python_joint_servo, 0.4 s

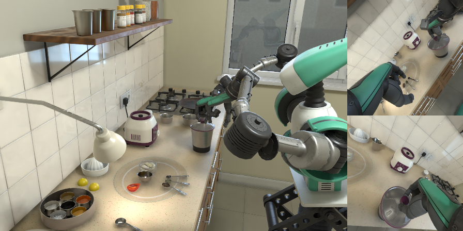R joints 6 123 2 131 76 -52 79, 456 -316 999, 2 3 -100, 94 -35 1, 7, tips 16 31 124, 15 61 125, 7 45 63, -10 43 56, -22 42 51. L joints 116 32 -75 123 82 -88 68, 380 -29 1111, 0 0 -100, -90 43 0, 32, tips 15 -15 125, 15 -79 126, 6 -43 74, -10 -40 66, -21 -39 60. Torso joints 226. Camera 371 1099 1558, 15 -92 -36, -99 -17 2
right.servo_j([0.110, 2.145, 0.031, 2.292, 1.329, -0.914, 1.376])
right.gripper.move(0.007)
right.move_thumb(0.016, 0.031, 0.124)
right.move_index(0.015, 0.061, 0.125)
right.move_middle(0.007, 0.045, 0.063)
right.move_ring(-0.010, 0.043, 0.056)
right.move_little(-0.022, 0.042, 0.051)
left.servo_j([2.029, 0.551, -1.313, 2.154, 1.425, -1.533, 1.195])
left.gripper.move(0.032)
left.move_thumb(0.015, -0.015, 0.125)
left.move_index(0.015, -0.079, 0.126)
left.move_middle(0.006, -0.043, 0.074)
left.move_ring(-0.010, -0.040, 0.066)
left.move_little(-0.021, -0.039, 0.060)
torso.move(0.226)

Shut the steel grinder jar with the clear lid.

right.servo_j([0.180, 2.066, -0.046, 2.226, 1.461, -0.778, 0.933])
right.gripper.move(0.000)
right.move_thumb(0.021, 0.066, 0.108)
right.move_index(0.023, 0.027, 0.107)
right.move_little(-0.021, 0.041, 0.052)
left.servo_j([2.029, 0.553, -1.312, 2.157, 1.426, -1.533, 1.195])
left.move_middle(0.006, -0.044, 0.074)
left.move_little(-0.021, -0.039, 0.059)
